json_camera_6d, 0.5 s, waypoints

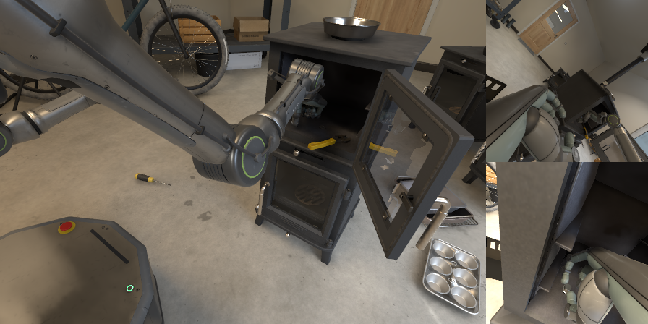R 177 -137 888, -14 67 73, 60 -53 60, 0, tips 10 42 128, 32 65 130, 8 53 82, -12 49 74, -26 49 67. L -228 -227 836, 81 37 -46, -59 46 -67, 19, tips 20 -30 128, 20 -82 130, 7 -51 88, -12 -48 78, -26 -47 71. Camera 921, 3 -81 -59
{"right": {"position": [0.177, -0.137, 0.888], "rotation": [-0.784, -0.528, 0.327, 0.605, -0.528, 0.597], "gripper": 0.000, "thumb": [0.010, 0.042, 0.128], "index": [0.032, 0.065, 0.130], "middle": [0.008, 0.053, 0.082], "ring": [-0.012, 0.049, 0.074], "little": [-0.026, 0.049, 0.067]}, "left": {"position": [-0.228, -0.227, 0.836], "rotation": [0.035, -0.808, -0.588, -0.587, 0.459, -0.666], "gripper": 0.019, "thumb": [0.020, -0.030, 0.128], "index": [0.020, -0.082, 0.130], "middle": [0.007, -0.051, 0.088], "ring": [-0.012, -0.048, 0.078], "little": [-0.026, -0.047, 0.071]}}

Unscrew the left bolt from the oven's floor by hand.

{"right": {"position": [0.178, -0.137, 0.889], "rotation": [-0.784, -0.528, 0.326, 0.604, -0.528, 0.597], "gripper": 0.009, "thumb": [0.022, 0.036, 0.128], "index": [0.021, 0.073, 0.130], "middle": [0.008, 0.053, 0.082], "ring": [-0.012, 0.049, 0.074], "little": [-0.026, 0.049, 0.067]}, "left": {"position": [-0.228, -0.227, 0.836], "rotation": [0.035, -0.808, -0.588, -0.587, 0.460, -0.666], "gripper": 0.020, "thumb": [0.020, -0.030, 0.128], "index": [0.020, -0.082, 0.129], "middle": [0.007, -0.051, 0.088], "ring": [-0.012, -0.048, 0.078], "little": [-0.026, -0.047, 0.070]}}
